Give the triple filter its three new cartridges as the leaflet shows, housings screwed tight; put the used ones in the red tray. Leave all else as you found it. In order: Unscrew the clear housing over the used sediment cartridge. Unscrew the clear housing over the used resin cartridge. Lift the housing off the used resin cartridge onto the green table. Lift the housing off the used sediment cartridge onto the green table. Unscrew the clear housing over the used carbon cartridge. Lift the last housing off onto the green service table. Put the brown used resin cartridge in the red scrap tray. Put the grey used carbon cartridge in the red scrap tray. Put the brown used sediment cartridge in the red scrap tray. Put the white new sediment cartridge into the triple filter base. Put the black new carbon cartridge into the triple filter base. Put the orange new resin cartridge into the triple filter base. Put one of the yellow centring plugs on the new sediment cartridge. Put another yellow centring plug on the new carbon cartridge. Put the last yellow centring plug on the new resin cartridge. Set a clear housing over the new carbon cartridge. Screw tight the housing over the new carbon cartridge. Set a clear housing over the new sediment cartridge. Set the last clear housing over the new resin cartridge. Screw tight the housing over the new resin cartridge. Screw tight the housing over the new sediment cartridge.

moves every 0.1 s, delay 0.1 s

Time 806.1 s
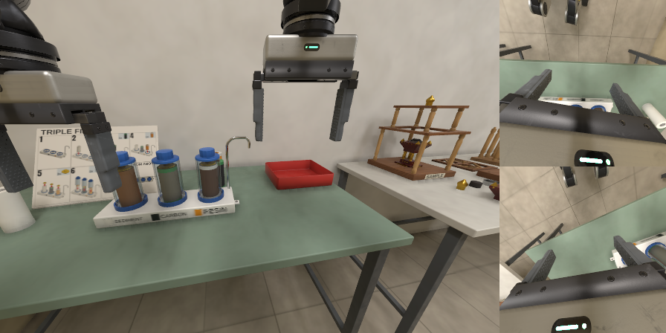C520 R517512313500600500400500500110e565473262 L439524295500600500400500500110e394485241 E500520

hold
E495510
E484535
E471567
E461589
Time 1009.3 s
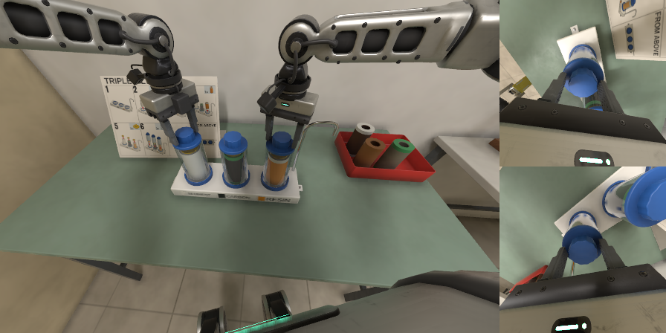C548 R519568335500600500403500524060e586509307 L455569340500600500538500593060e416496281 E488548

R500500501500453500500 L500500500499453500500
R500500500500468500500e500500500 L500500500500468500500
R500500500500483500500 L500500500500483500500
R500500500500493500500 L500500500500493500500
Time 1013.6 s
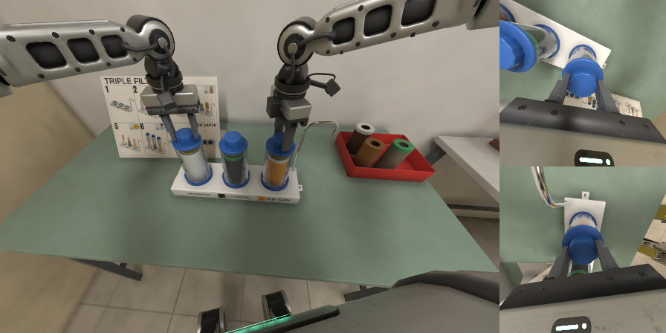C548 R520569335500600500529500404060e581493303 L454569340500600500401500485060e409512284 E488548

R500499500500459500500 L501499500500459500500
R500500500500450500500 L501500500501449500500
R500500500500444500500 L500500500501444500500
R500500500500442500500e502507502 L500500500500443500500
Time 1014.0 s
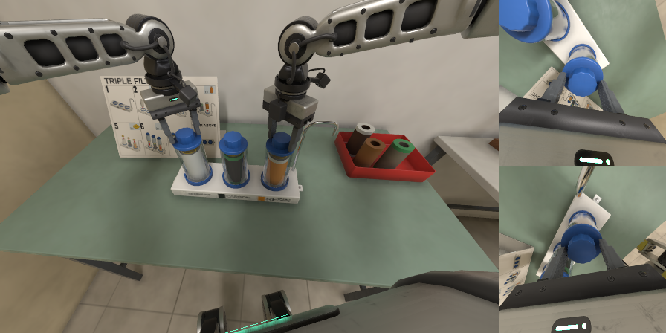C548 R519569335500600500581500441060e583497304 L455569340500600500430500429060e409511283 E488548

R500500500500442500500 L500500500500442500500e502492499
R500500500500442500500 L500500500500442500500
R500500500500442500500 L500500500500442500500
R500500500500442500500 L500500500500442500500
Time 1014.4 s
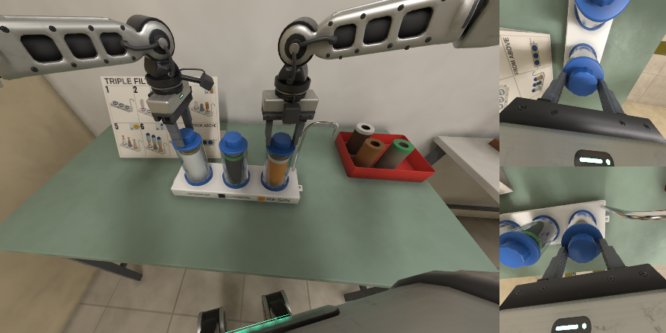C548 R519569335500600500597500525060e584501305 L454569340500600500510500401060e410508283 E488548

R500500500500442500500 L500499500500442500500
R500500500500442500500e502505501 L500500500500442500500e503491498
R500500500500442500500 L501501500501442500500
R500500500500442500500 L500500500501442500500
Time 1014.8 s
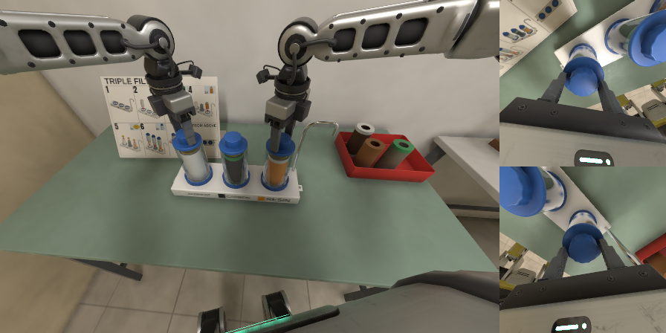C548 R520569335500600500542500591060e585504306 L454569340500600500584500445060e411505283 E488548

R500501500500442500500 L500500500500442500500
R499500500500442501500e501505501 L500499500500442500500
R500500500500442500500 L500500500500442500500
R500500500500442500500 L500500499500442500500e505490498
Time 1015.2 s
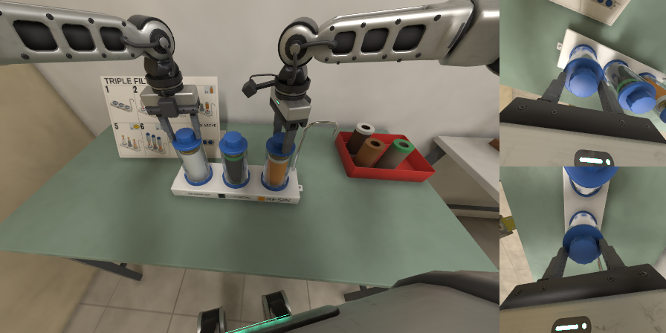C548 R519569335500600500457500590060e586506307 L455569340500600500595500530060e413502282 E488548

R500500500500442500500 L500500500500442500500
R500500500500443500500e500503501 L501500500500443500500
R500500500500443499500 L500500500500443500500
R500500500500446500500 L500500500500446500500
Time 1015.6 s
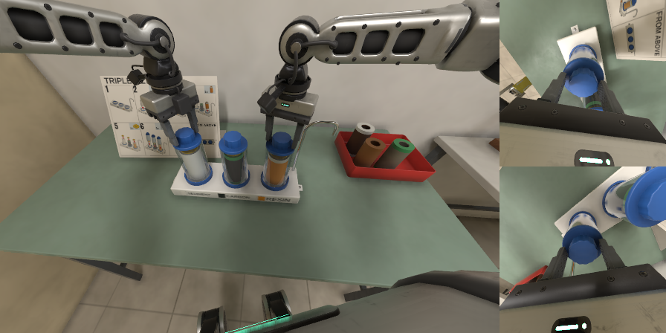C548 R519569335500600500403500524060e586509307 L455569340500600500538500592060e415498282 E488548

R500500500500453500500 L500500500500453500500
R500500500500468500500 L500500500500468500500
R500500500500483500500 L500499500500483500500
R500500500500493500500
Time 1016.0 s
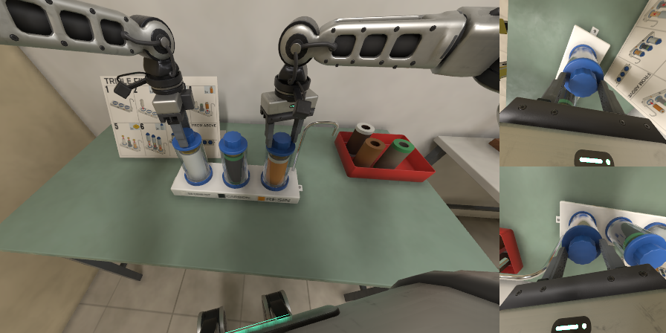C548 R519569335500600500406500465060e586511308 L455569340500600500479500598060e417496281 E488548

L500500500500499500500
hold
hold
R500500500500505500460 L500500500500504500460
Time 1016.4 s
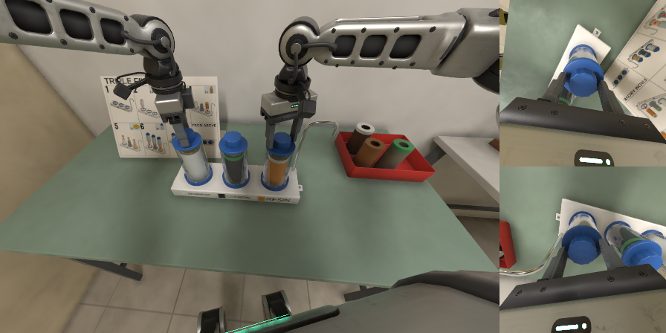C548 R519569335500600500408500462060e586511308 L455569340500600500476500597060e417495281 E488548

R500500500500512500460e500496499 L500500500500511500460
R500500501500526500460 L500501500500526500460
R499500500500540500490 L500501500500541500500
R500500500500551500490 L500500500500551500500
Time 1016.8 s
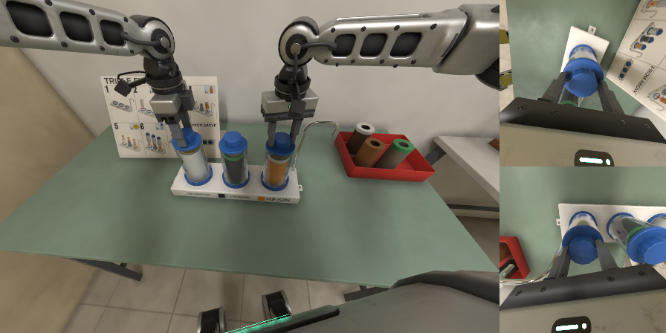C548 R519569335500600500400500499046e586509307 L455569340500600500514500599047e415498282 E488548

R500500500500556500490e499493499 L500500499500556500490e496506501
R500500500500558500500 L500500499500557500490
R500500500500558500500 L500500499500558500490
R501500500500558500500e498494499 L500500499500558500500
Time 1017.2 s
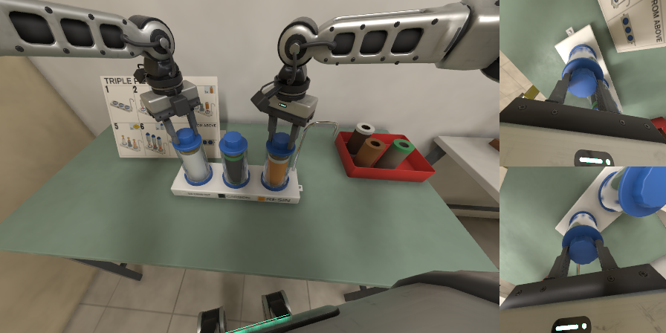C548 R519569335500600500435500576046e585507307 L455569340500600500584500554046e413501282 E488548

R501500500500558500500 L499500499500558500500
R501500499500558500500 L499500499500558500500
R501500499500558500500e499493498 L499500499500558500500
R501500499500558500500 L499500499500558500500
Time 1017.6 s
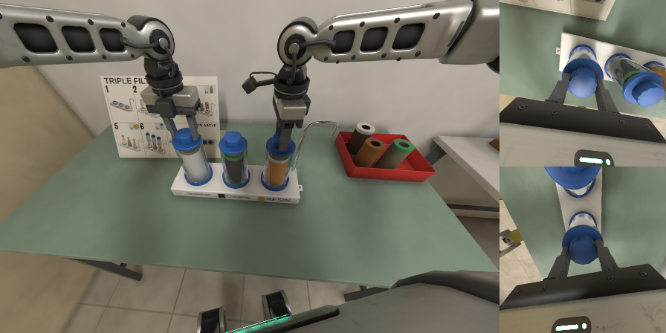C548 R519569335500600500517500599046e585504306 L455569340500600500595500469046e411505283 E488548

R501500498500558500500 L499500499500558500500
R501500498500558500500e499492498 L499500499500558500500e499504501
R501500498500558500500 L499500499500558500500
R501500497499558500500 L499500499500558500500
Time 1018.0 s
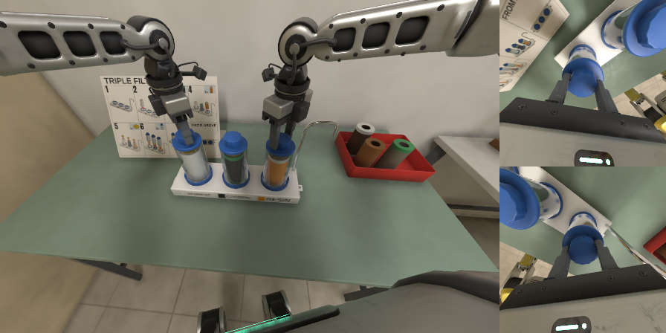C548 R519570335499600501587500549046e584501305 L455570340500600500536500407046e410508283 E488548

R501500497499558500500e497492498 L499500499500558500500
R500500497499558500500 L499500500500557500500
R500500497499558500500 L499500500500557500500
R500500497499558500500e496490497 L499500500500558500500
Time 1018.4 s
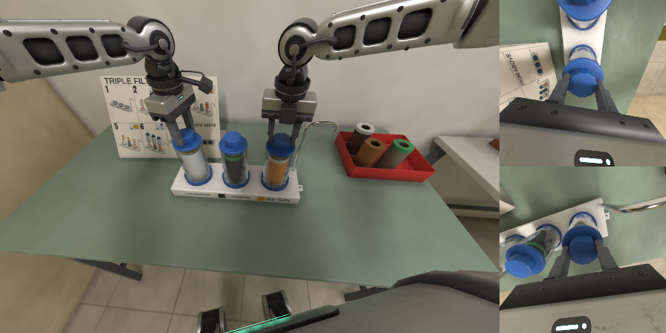C548 R520570335500600501593500464046e583498305 L455570340500600500451500413046e410511283 E488548

R499500497499557500500 L499500500500558500500
R499500497499553501500 L499500500500554500500e499503500
R499500498499546501500 L499500500500546500500
R499500498500532501500 L499500500500532500500
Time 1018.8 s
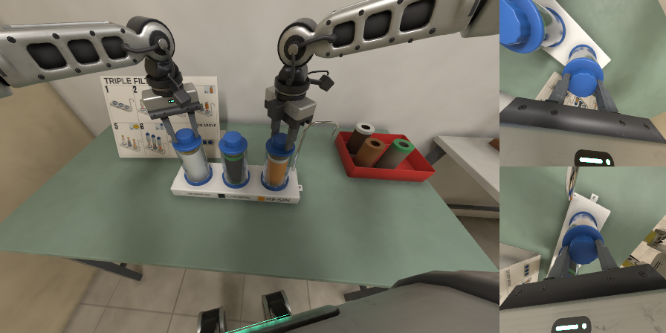C548 R520570335500600500540500408046e581494304 L455570340500600500403500474046e409513284 E488548

R499500498500517500500 L499500500500517500500
R498500498500507500500 L499500500500507500500
hold
hold
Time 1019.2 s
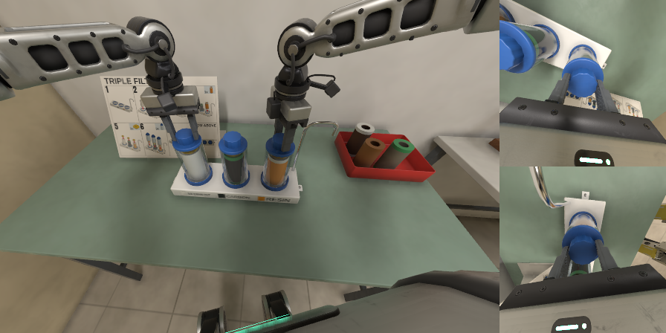C548 R520570335500600500524500403046e581493303 L455570340500600500400500490046e409513284 E488548

R500500500500500500500
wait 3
R499500499500495500514 L499500500500495500514
R498500498500487500500 L499500500500488500500
R498500498500473500500 L499500500500474500500
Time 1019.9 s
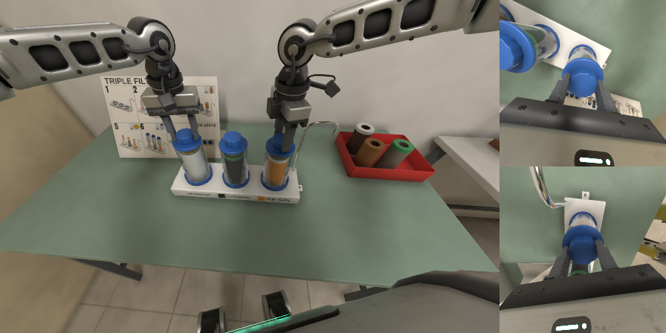C548 R520570335500600500529500404060e581494304 L454570340500600500401500485060e409513284 E488548

R500500500500459500500 L500500500500459500500
R501500500500450500500 L501500500500449500500
R500500500500445500500 L501499500501444500500
R499500500500442500500e503507502 L501499500501442500500
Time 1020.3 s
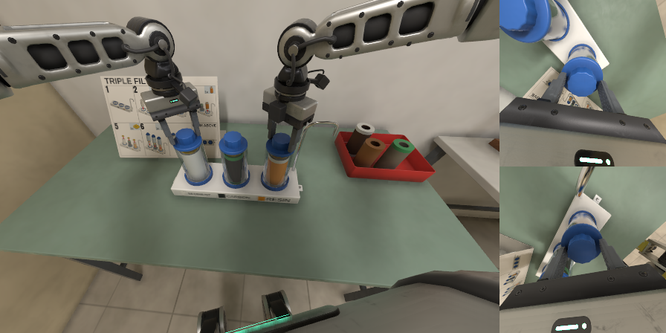C548 R520570335500600500580500441060e583498305 L454570340500600500430500429060e409512284 E488548

R500500500500442500500 L500500500500442500500
R500499500500442500500 L500501499500442500500e502492499
R500500500499442500500 L500500500500442500500
R500500500500442500500 L500499500500442499500
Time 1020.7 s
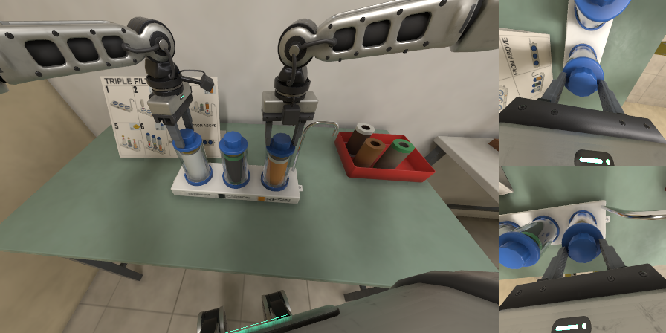C548 R519570335500600500597500525060e584502306 L455570340499600500511500401060e410509283 E488548

R500501500500442500500e502505501 L500500500500442500500
R500500500500442500500 L500500500500442500500
R500500501500442500500 L500500500500442500500
R500500501500442500500 L500500500500442500500e503492499
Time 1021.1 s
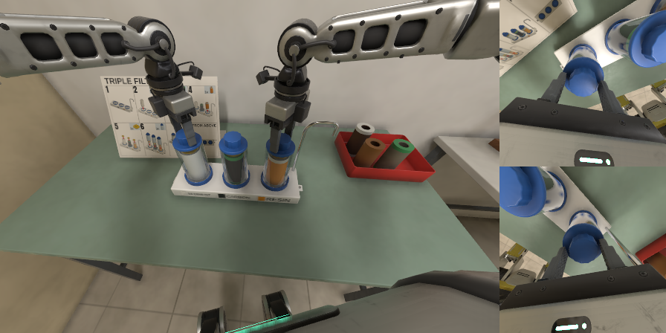C548 R519570335500600500542500591060e585505306 L455570340500600500584500445060e411507283 E488548

R500500500500442500500 L500500500500443500500
R500500500500442500500e501505501 L501500500500443500500
R500500499500442500500 L500500500500442500500
R500500500500442500500 L500499500500442500500
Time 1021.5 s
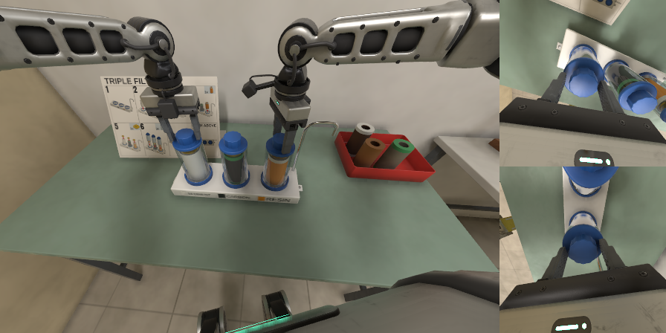C548 R519570335500600500457500590060e586507307 L455570340500600500596500529060e412503283 E488548

R500500500500442500500e501504501 L500500500500442500500e505490499
R500500500500442500500 L500501500500442500500
R500500500500443500500 L500500500500443500500
R500500500500447500500e499503501 L500500499500446500500
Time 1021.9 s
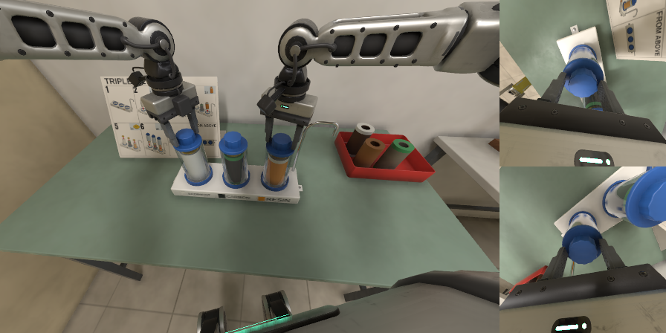C548 R519570335500600500403500524060e586510307 L454570340500600500538500592060e414500282 E488548

R500500500500453500500 L500499500500453500500
R500500500500468500500 L500500500499468500500
R500500500500483500500 L500500501500483500500
R500500500500493500500 L500500500500493500500
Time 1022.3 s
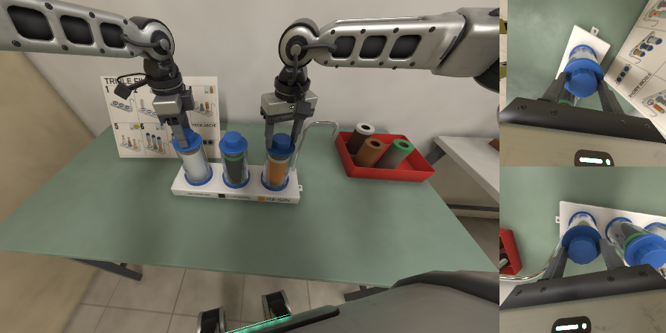C548 R519570335500600500406500466060e586511308 L455570340500600500479500598060e415498282 E488548

hold
hold
hold
R500500500500505499460 L500500500500505500460
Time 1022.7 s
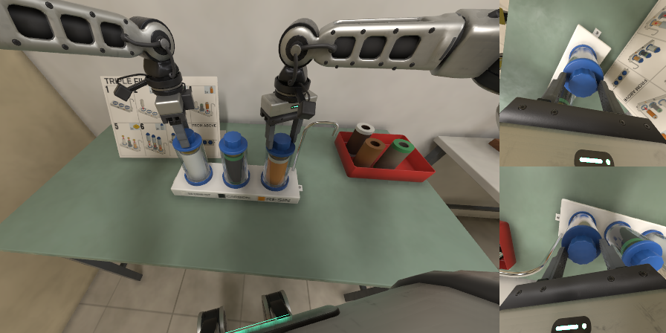C548 R519570335500600500407500462060e586511307 L454570340500600500476500597060e415497282 E488548

R500500500500511499460 L500500500500512500460
R500500501500526500460 L500501500500526500460
R499500500500541501490 L500501500500540500490
R500500500500550501490e499495499 L500501500500550500490
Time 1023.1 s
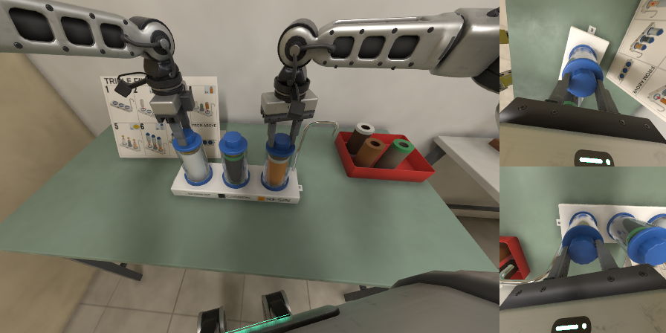C548 R520570335501600500400501500046e586510308 L455570340500600500514500599047e414499282 E488548

R500500500500555501490 L500501499500556500490
R500500500500558500500 L500501499500558500500
R500500500500558500500e499493498 L500501499500558500500e497506501
R501500500500558500500 L500501499500558500500
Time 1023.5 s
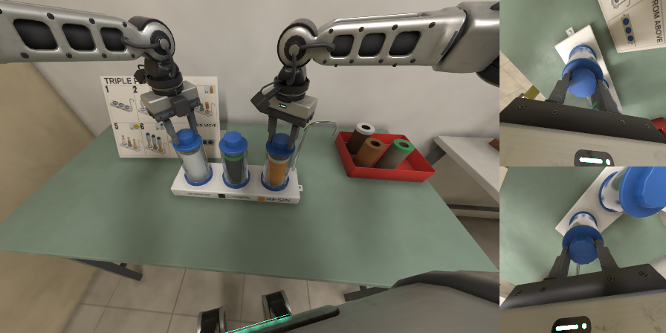C548 R519570335500600500434501575046e585508307 L455570340500600500584500554047e413503282 E488548

R501500500501558500500 L500501499500558500500
R501500499501558500500 L500501499500557500500
R501500499501558500500e499492498 L499501498500557500500
R501500499501558500500 L499501498500558500500
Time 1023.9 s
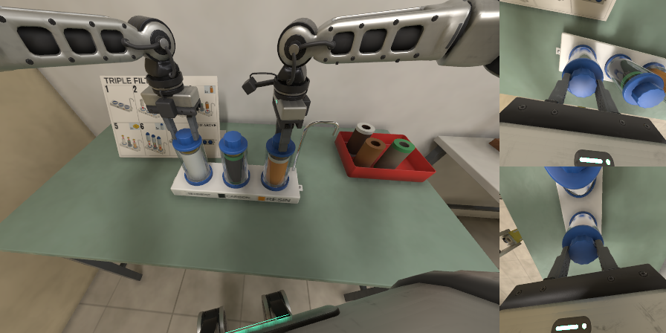C548 R519570335500600500516501599046e585505306 L455570340500600500595500470047e411506283 E488548

R501500498500558500500 L499501499500558500500
R501500498500558499500e499492498 L499501499500558500500
R501500498500557499500 L499501499500558500500
R501500497500557499500 L498501499500558500500
